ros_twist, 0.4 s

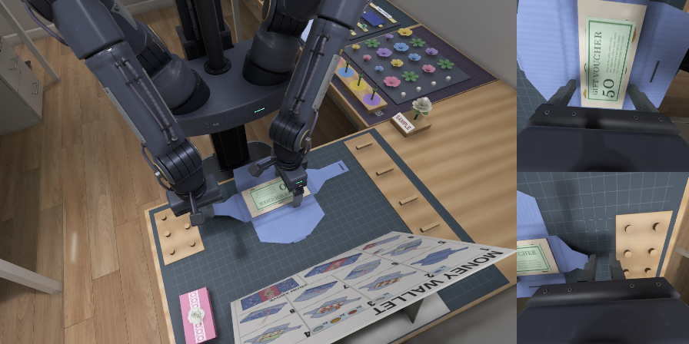R 432 -194 42, 1 0 -100, 1 -100 0, 24. L 430 35 13, 0 -1 -100, -100 -1 0, 99. Base. Camera 799 -152 694, -54 16 -82, 38 92 -7

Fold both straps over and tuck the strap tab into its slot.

right_twist: {linear: {x: 0.000, y: 0.083, z: 0.075}, angular: {x: 0.00, y: 0.00, z: 0.00}}
right_gripper: {position: 0.024}
left_twist: {linear: {x: 0.000, y: 0.001, z: 0.000}, angular: {x: 0.00, y: 0.00, z: 0.00}}
left_gripper: {position: 0.100}
cmd_vel: {linear: {x: 0.000, y: 0.000}, angular: {z: 0.000}}
